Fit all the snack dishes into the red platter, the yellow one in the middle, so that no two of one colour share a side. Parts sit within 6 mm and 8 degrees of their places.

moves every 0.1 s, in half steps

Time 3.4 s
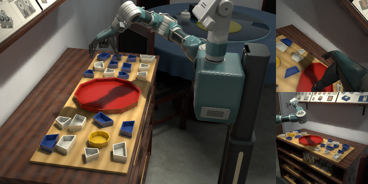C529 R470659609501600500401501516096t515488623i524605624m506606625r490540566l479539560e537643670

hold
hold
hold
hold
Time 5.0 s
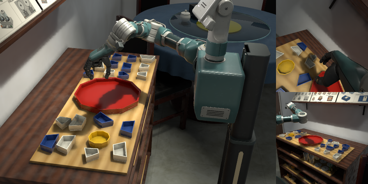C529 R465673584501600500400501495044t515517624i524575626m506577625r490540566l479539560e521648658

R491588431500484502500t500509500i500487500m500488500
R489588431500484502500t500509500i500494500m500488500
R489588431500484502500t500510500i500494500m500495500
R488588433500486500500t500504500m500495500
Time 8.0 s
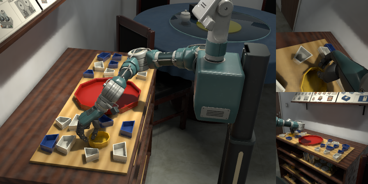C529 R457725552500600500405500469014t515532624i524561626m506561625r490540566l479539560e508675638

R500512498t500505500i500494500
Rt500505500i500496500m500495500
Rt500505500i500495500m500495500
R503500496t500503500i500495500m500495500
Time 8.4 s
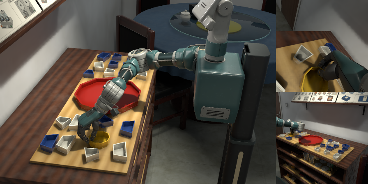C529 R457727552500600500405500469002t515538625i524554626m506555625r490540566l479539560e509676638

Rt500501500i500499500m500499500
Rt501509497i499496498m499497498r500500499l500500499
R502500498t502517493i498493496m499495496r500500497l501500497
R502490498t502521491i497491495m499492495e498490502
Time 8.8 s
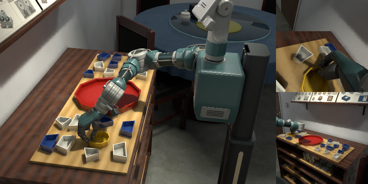C529 R457727551500600500405500469000t515540624i524554625m506554625r490540564l479539558e509676638

R502476498t502519492i497490496r500500497e495480503
R502454500m500491496r500500497l501500497
R501438506500498500500
R503436529502492498500r500500497
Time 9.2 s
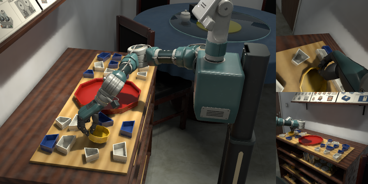C529 R457717553500600500405500468000t515539624i523553625m507553624r490540561l479539555e508671639

R507446552503486496500t502520492m499493497r500500497l500500498
R508466579503480494500
R509484595503474494500
R510494601503472494500r500501498l500501498e565480577
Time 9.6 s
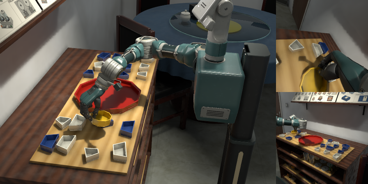C529 R459711568503600502411503455000t515539624i523553625m506553625r490540559l479539553e516665653

R511498602503472493500
R510500601503472493500
R510500601505472495500r499501499l500501499
R510498601505472495500
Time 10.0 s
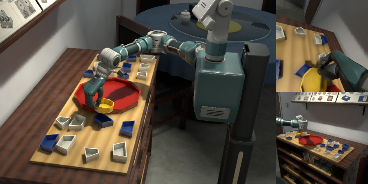C529 R461711594506600506424509436000t515539624i523553625m506553625r490541557l479541551e530662666

R510498601505472495500
R510500601505472495500r500502499l500501500
R511500602507472495500e540488524
R511502602507472495500
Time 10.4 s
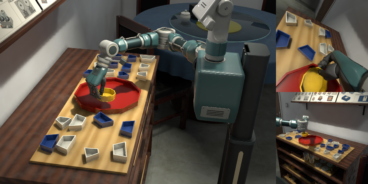C529 R463711616508599511439514422000t515539624i523553625m506553625r490543556l478542551e541661672

R510502600507474495500
R509510591507476495500
R508516577505478497500
R506512554504484499500
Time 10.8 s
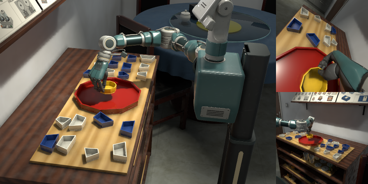C529 R465714635508599515453517413000t515539624i523553625m506553625r490543556l478542551e546661675

R504506531504490499500
R504502513
hold
hold
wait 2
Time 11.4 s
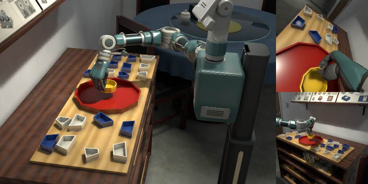C529 R465714638508598517456519412000t515539624i523553625m506553625r490543556l478542551e547661675

R503506494500500498500
R505514495501500496500
R505518497501500496500
R502516498
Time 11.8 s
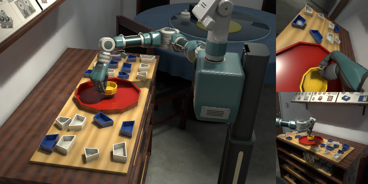C529 R466717638511598517456520412000t515539624i523553625m506553625r490543556l478542551e546662675

R500518498
R501520496
R503520496
R502518498
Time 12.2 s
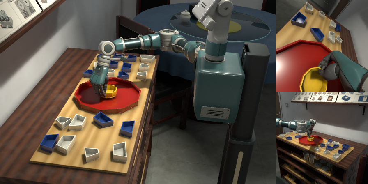C529 R466722638511598517456520412000t515539624i523553625m506553625r490543556l478542551e546664675

R502514498
R502510498
R500506498
R500502498
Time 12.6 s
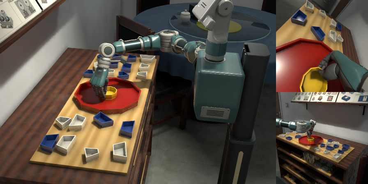C529 R466724638511598517456520412000t515539624i523553625m506553625r490543556l478542551e546665674

hold
hold
Rt501510497i499495498m500496499
R502498498t499500500i500499500m500499500
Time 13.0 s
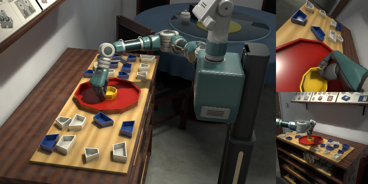C529 R466724638511598517456520412000t515539624i523553625m506553625r490543556l478542551e546665674

R502496498t500499500i500501500m500501500
R502494498t500499500i500502500m500502500
R502488498t500499500i500503500m500503500e502488502
R503478494t500498500i500503500m500503500
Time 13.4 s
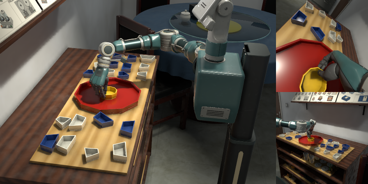C529 R466723638511598517456520412004t515536625i523556625m507556625r490543556l478542551e546664675

R505462485t500495499i500506500m500506500r500499504l501498502
R507452471498498500500t500496500l500499503
R512458445498496502500i501504500r500498507l501498506
R519474420497494504500l500500504
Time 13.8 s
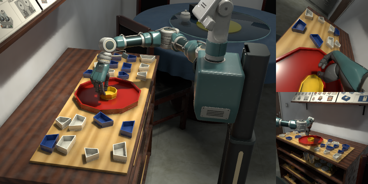C529 R467715632510598516457519412014t514532625i523561625m507561625r490542560l478540554e546661675

R522488402495494503500r500500503l500500502
R523496397496494501500r500500502l500500502
R523500397496494501500r500500502
R523500397495494503500e470500484
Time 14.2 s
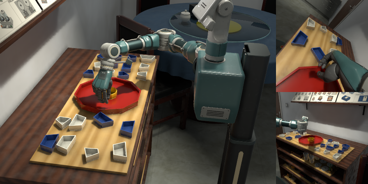C529 R472714608507599513462515409014t514532625i524562625m507561625r490541565l478540558e542663673

R523498397495494503500l500500501
R523498397495494503500r500499501
R525500397493494503500
R525500397493494503500l501499501
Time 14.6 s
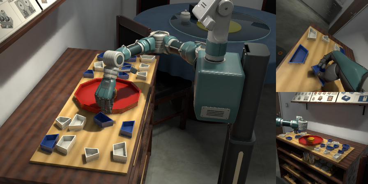C529 R477713586505599510465511407014t515532625i524562625m507561625r490540566l478540559e533664668

R523500397495494503500
R524500395496494501500
R524500395494494501500e448506454
R525498397493494503500
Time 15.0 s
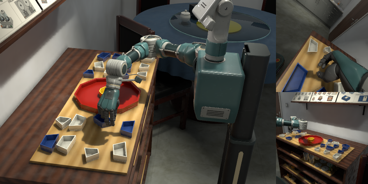C529 R481714564503600506470507405014t515532625i524562625m507561625r490540566l479539559e522666659

R525498399495494503500
R525500397495494503500
R523508397495494503500
R523516399493494503500
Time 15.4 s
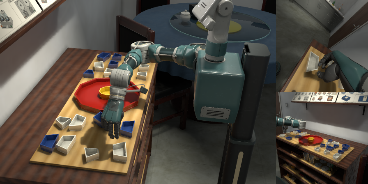C529 R486715542501600503474503404014t515532625i524562625m507561625r490540566l479539559e511668645

R521524408494494501500
R519528420496494501500e473522440
R513522443e482514456
R509514465498498502500e491510474
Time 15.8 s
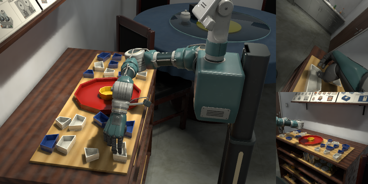C529 R489719527500600501477501403014t515532625i524562625m507561625r490540566l479539559e505673632

R505506483
R503502494
hold
hold
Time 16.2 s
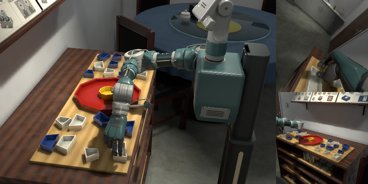C529 R489720526500600500477500403014t515532625i524562625m507561625r490540566l479539559e504674631

hold
R500504498
R498510498
R498516498
R500520498
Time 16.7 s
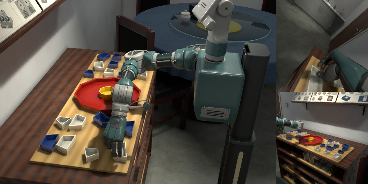C529 R489722526500600500477500403014t515532625i524562625m507561625r490540566l479539559e505675631

R500522498
R500520498500502500500t500504500i500497500m500498500
R502512498t500507500i500495500m500496500
R502506498i500495500
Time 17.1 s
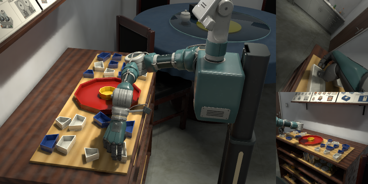C529 R489726526500600500477500403009t515535625i524559626m507559625r490540566l479539559e505677631

Rt500506500i500494500m500495501
R500502498t500506500i500494500m500495501
Rt500502500i500494500m500495500
Rt501506498i499497499m500498499
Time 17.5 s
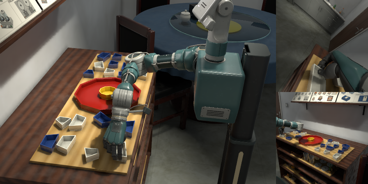C529 R489726526500600500477500403001t515539626i525554627m507555626r490540566l479539559e505677631

Rt502514495i498494497m499495497r500501498l500501498
R502500498t502522491i497491495m499492495r500500497l500500497
R502490498t502523491i497490496m499491495l501500497
R502476498i497489496r500500497l501500498
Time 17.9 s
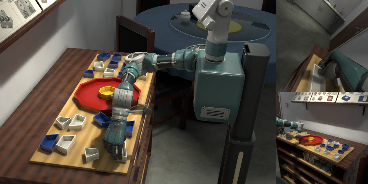C529 R489726526500600500477500403000t515541625i524554626m506554626r490540564l479539557e505677631

R502454498r500500497l501501498
R501438504500502500500l500500498
R496436520502510500500r500500497l500500498
R491448539502520500500
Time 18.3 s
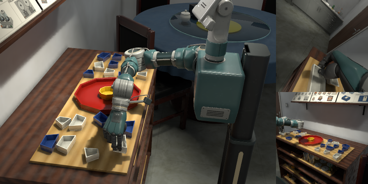C529 R488714528500600500474500404000t514541625i523554626m506554625r490540561l479539554e505671633

R485468556502528498500r500501497l500501498
R483486570504534499500e528484558
R481496578504536499500e534486559
R481498578504538499500r499501498l500501498e536490558
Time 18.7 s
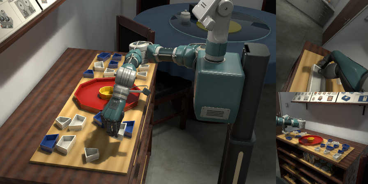C529 R485710543501600502452502412000t514541625i523554626m506554625r490541558l479540553e510668644

R480498576502538498500e537490552
R480498574502536498500e538492548
R480500576505536497500r500502499
R481500578505538497500
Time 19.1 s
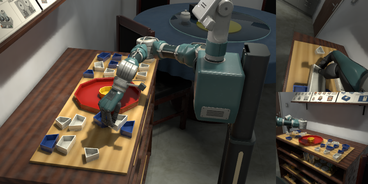C529 R480710560503600503430504429000t514541625i523554626m506554625r490542556l478541551e518666655

R479500578502538498500
R480498576502536498500
R482498576503536496500
R482500576503538496500
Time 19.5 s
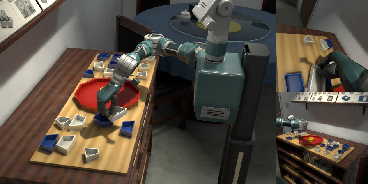C529 R476710577506600503413507451000t514541625i523554626m506554625r490543556l478541551e527665663

R480500576503538496500
R480498576503538496500e534486527
R479498578503538496500
R479498578502536498500
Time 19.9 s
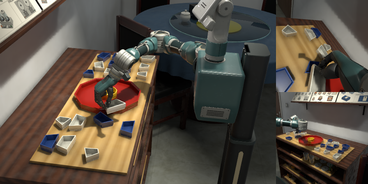C529 R472710592509600502404510475000t514541625i523554626m506554625r490543556l478541551e535663669

R481502578500536498500
R482504576501536496500
R483510568501534496500
R485514558500530498500
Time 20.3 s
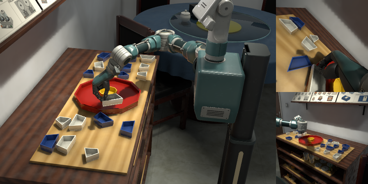C529 R467712610512599499401512504000t514541625i523554626m506554625r490543556l478541551e541663672

R490512541502520498500
R494506523502512500500
R499504508
hold
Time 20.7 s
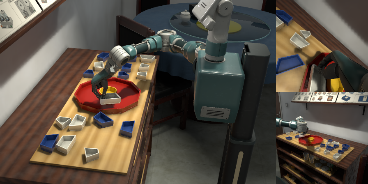C529 R465714617512599498402512515000t514541625i523554626m506554625r490543556l478541551e543664673

R502498498
hold
R500498498
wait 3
R505506497500504500500
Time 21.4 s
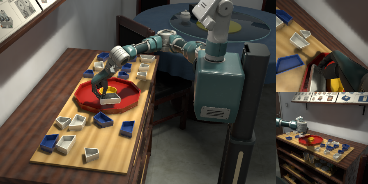C529 R465714617512599498402512515000t514541625i523554626m506554625r490543556l478541551e543664673

R509514498500508500500
R507518497
R505516497500502500500e502500500
R503518496
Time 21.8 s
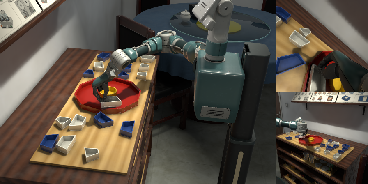C529 R466717617512599498402512518000t514541625i523554626m506554625r490543556l478541551e543665673

R500520498
R500522498
R500518498
R503514496
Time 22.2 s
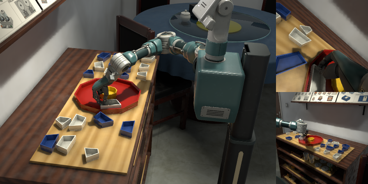C529 R466722617512599498403512518000t514541625i523554626m506554625r490543556l478541551e543666673

R503510496
R503506496
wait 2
Rt502517494i499492497m499493497
Rt501506498i500497499m500498499
R500496498t500499500i500501500m500501500
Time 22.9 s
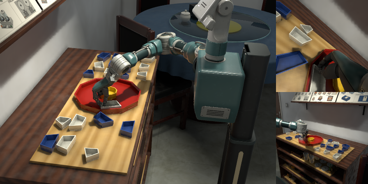C529 R466724616512599498402512518000t514540625i524554626m506555626r490543556l478541551e543667673

R500494498t500499500i499502500m500501500
R503488496t500499500i499502500m500502500
R501478494t500498500i499503500m500502500
R492464486t500494500i500505500m500506500r500499501l500499501
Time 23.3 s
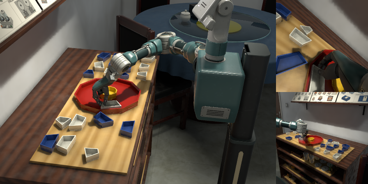C529 R466721616512599498402512519004t514538625i523556626m506557626r490543556l478541551e543666673

R481456472500500502500i500505500r500499502l501498503
R461464448t501496499m500503499r500498506l500498505
R445476425501498504500r500499504e427498456
R435488413i501501500l500500502e417500442
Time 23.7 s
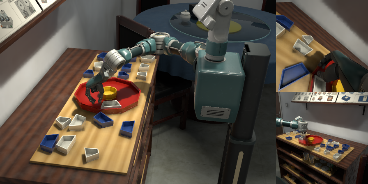C529 R458714606510599498402511518013t515533624i523561626m506561625r490541561l478539555e532665666

R433496410501498504500r500498503l500501503e421506434
R433500410501498506500r500498503e424508427
R435498411501498506500r500499503e431506424
R433498410501498506500r500500502l501500501e436504419
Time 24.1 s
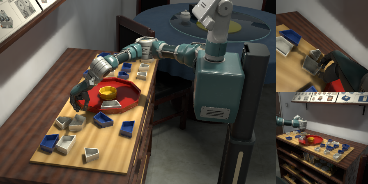C529 R443714587508600499402508516014t515533624i524562626m506561625r490539564l478540558e515666651

R433498410501498506500l501500501e441504414
R433498410501496506500r500501502e446500410
R433500410l500499501
R433506410501498506500
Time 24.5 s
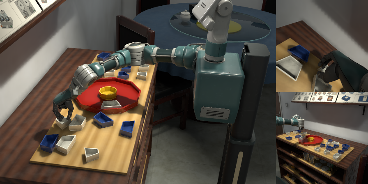C529 R428714568505600499401505514014t515533624i524562626m506561625r490540566l479540559e503666631

R433514410501498506500
R440524420501498506500
R450528432
R464524453499498504500
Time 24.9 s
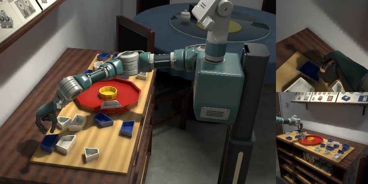C529 R416718553502600500401502513014t515533624i524562626m506561625r490540566l478539559e497668609

R479516472
R492508488499500504500
hold
hold
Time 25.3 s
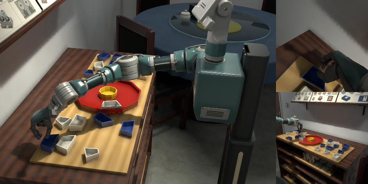C529 R411721547500600500401500513014t515533624i524562626m506561625r490540566l478539559e496669603

hold
hold
R500504502
R497510504
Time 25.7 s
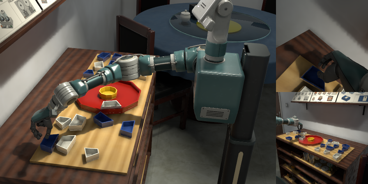C529 R411721548500600500401500513014t515533624i524562626m506561625r490540566l478539559e496669604

R497516506502500500500e501502494
R499520504e501502494
R502520502
R502518498t500502500i500495499m500498500
